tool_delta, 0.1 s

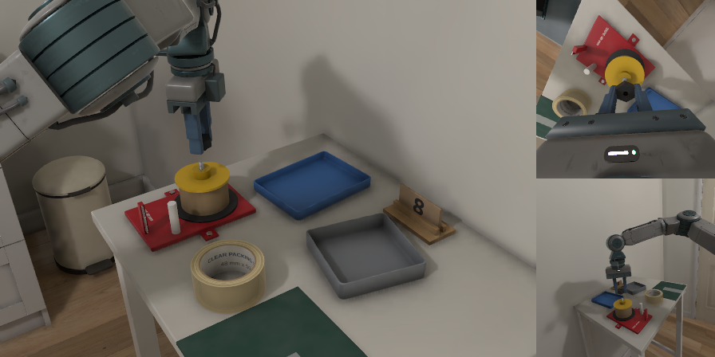R -129 465 874, 0 100 0, 26 0 97, 30. Base. Camera 1457, -2 53 85, 100 4 0

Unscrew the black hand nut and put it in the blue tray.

R487508496500500518490 B500500500
